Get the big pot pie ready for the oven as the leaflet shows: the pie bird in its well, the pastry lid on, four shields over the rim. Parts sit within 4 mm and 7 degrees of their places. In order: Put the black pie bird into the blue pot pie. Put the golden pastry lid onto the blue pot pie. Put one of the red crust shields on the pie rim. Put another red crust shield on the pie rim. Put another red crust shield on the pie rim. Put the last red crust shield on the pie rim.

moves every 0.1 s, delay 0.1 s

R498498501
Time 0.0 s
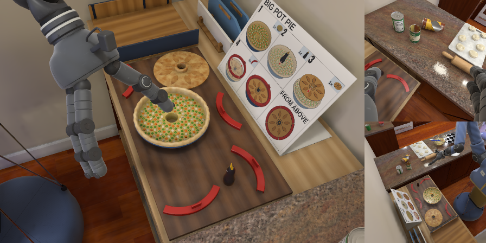C551 R482609334550574455443489418152t500408677i515590678m485590678e404492287

B499500504
B495500513
R499499501 B489500526
B484499540
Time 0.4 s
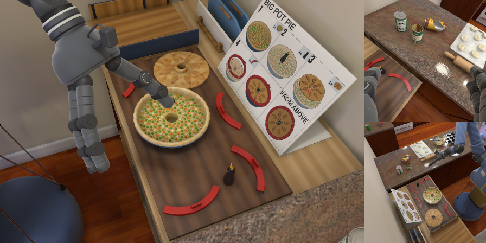C551 R482609340552574457446489416152t500408677i515590678m485590678e405492290

R497498501 B480499552
B476499562
B473499570
B471498575
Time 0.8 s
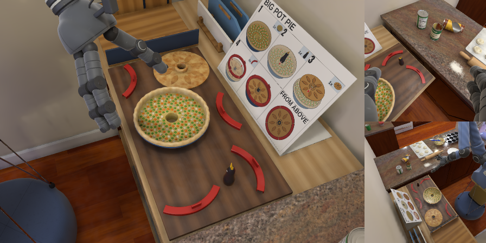C551 R480609362558574465459489409152t500408677i515590678m485590678e411492299

B470498578
B470498578
B470498577
B472498572
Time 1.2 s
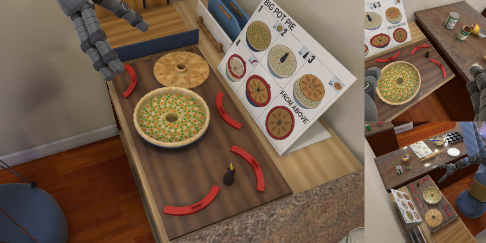C551 R471609396564574478480488403152t500408677i515590678m485590678e418492319

B475498564
B479499555
B483500544
B488500531
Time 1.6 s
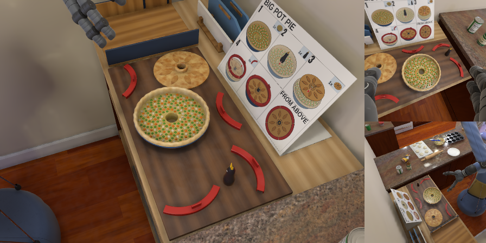C551 R459609420567574490498488401152t500408677i515590678m485590678e421493336

B493500517
hold
hold
hold
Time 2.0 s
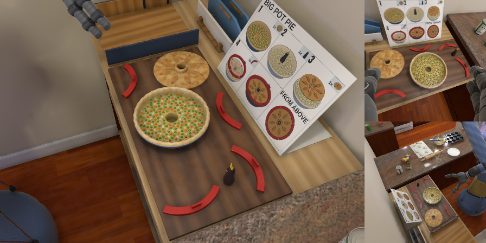C551 R456609426567574493502488401152t500408677i515590678m485590678e421493342

hold
hold
R500500498500501500500t500508500i500492500m500492500
R503502496500502500500t500512500i500488500m500488500
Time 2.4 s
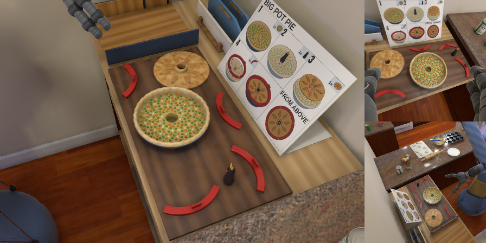C551 R456609426567574493502489401152t500408677i515590678m485590678e421493342

R508506493500504499500t500511500i500489500m500489500
R512510489500506499500t500509499i500490499m500490499e504502504
R517514485500507499500t500507500i500489500m500489500e505503504
R521515482501508498500t500506500i500489500m500489500
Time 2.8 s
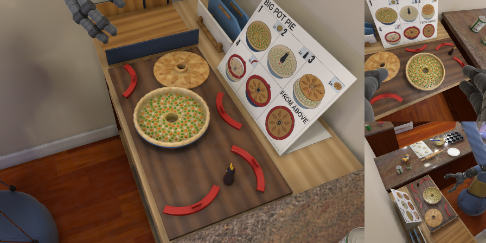C551 R461613422567573488495488401129t500423677i515574678m485574678e422493343

R523517480501508498500t500506500i500489500m500489500
R524519479500508498500t500507500i500489500m500489500e510507502
R524519479500508498500t500507500i500489500m500489500e504502505
R524518479500508498500t500508500i500489500m500489500e508506504
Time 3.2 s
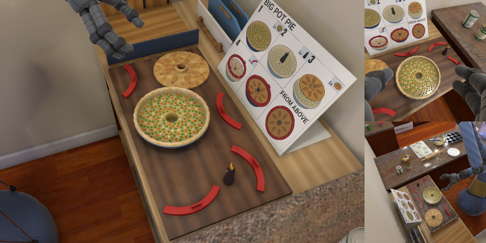C551 R473622412567572480482490402104t500432677i515559678m485559678e425496345

R523518480500507498500t500509500i500488500m500488500
R525519479500507498500t500509500i500488500m500488500
R525519479501507497500t500509500i500488500m500488500
R524519479501507497500t500509500i500488500m500488500
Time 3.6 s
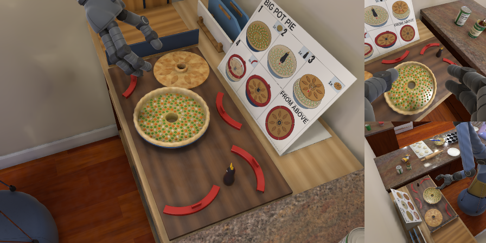C551 R482630405566571474473490404083t500441677i515547678m485547678e430499345

R524518479500507497500t500509500i500495500m500495500
R524518480500508497500t500511500i500495500m500495500
R524519480500508497500t500511500
R525519480500507497500t500503500i500499500m500499500e512511508
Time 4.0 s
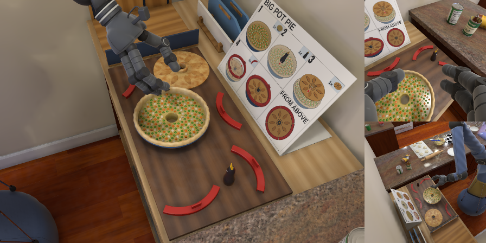C551 R493638396565569467462492408062t500453677i515538678m485538678e437506345

R524519479500507497500t500506499i500493499m500493499e506505514
R524518479500507497500i500499500m500499500e509508513
R523518480500507497500t500506499i500496499m500496499
R525519479500507497500t500512498i500493498m500493498
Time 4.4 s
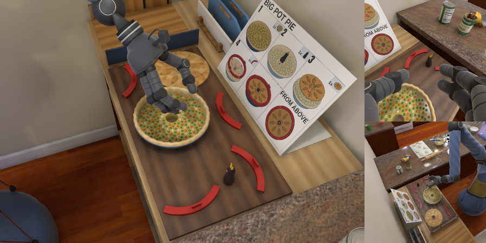C551 R504647387563566460452493413052t500460676i515534678m485534678e440509350

R525519479501507497500t500502500i500502500m500502500
R525519479501507496500
R524518480500506496500
R523519480500506496500t500498501
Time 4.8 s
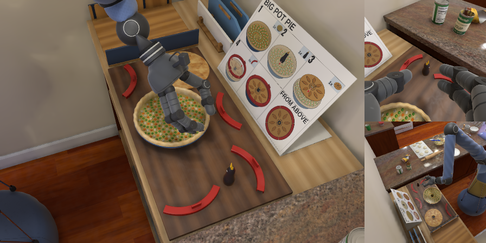C551 R517657378561564453442496419049t500464676i515535678m485535678e449518351

R522519482500507496500
R519518484500507496500
R514518488500505497500
R509518491500504497500
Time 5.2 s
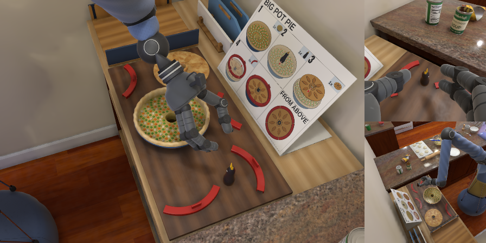C551 R526665371559561447434499425051t500463677i515536678m485536678e455526354

R504514495
R501510498500501499500
R499507499
R499504500
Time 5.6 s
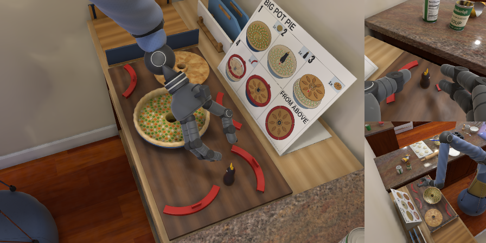C551 R527671369559560446432500426051t500463677i515536678m485536678e457530357

hold
R498499500
hold
hold
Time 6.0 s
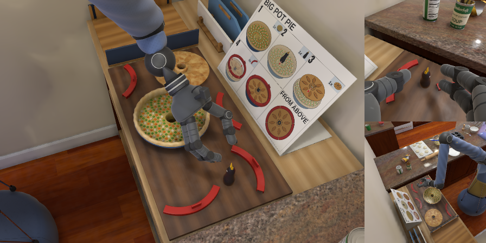C551 R527672369559560446432500426051t500463677i515536678m485536678e458531357

hold
hold
R498497500
R497496500
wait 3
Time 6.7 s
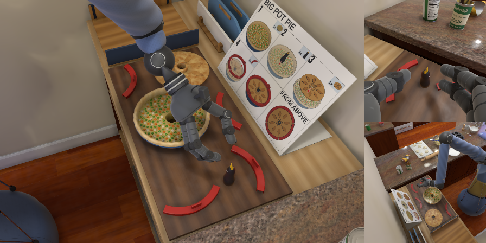C551 R527671369559560446432500426051t500463677i515536678m485536678e458530357

R500504498t500505500i500495500m500495500
R501510496
R503517493t500505500
R506520491t500505500i500495500m500495500
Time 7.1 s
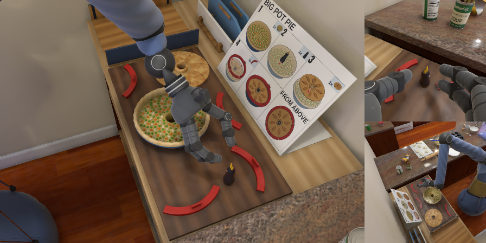C551 R528674368559560446432500426043t500467677i515532678m485532678e460533358

R508521490t500505500i500495500m500495500
R508520489t500505500
R507515491t500505500i500495500m500495500
R505511493t500505500i500496500m500496500
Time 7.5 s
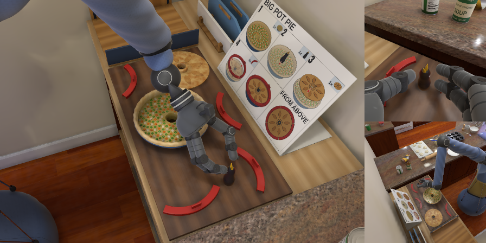C551 R531683365559560445432500427033t500472677i515528678m485528678e463538357

R503506496t500505500i500495500m500495500
R501503498t500505500i500495500m500495500
Rt500505500i500496500m500496500
Rt500505500i500495500m500495500
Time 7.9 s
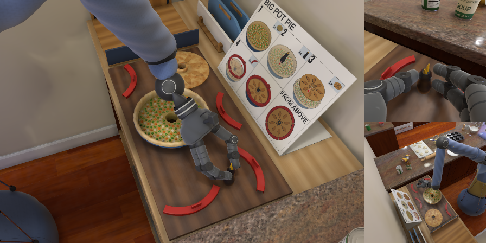C551 R533687363559560446432500426020t500479677i515521678m485521678e464541357

Rt500500499i500495500m500500501
R498499499t500502499i500499500m500499500
Rt500505498i500498499m500497499
Rt500509497i500497498m500494497
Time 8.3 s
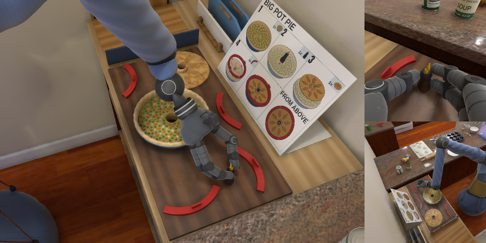C551 R533687363559560446432500426018t500479677i515519678m485521679e464541357

R499497500t500508498m500495498
R499492500
R498484500500498500500t500506498i500495498
R495471501500493500500
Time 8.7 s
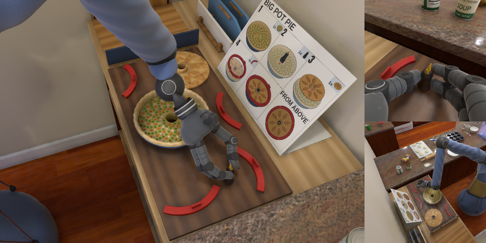C551 R533685363559560446433500426015t500482676i515520678m485520678e463539355

R493461503500487500500t500505498i500495499m500495499e480468477
R490460505500483500500i500495499e476464473
R489465508500481500500t500506498i500494499e478472462
R487477511500480501500i500494498e486490448
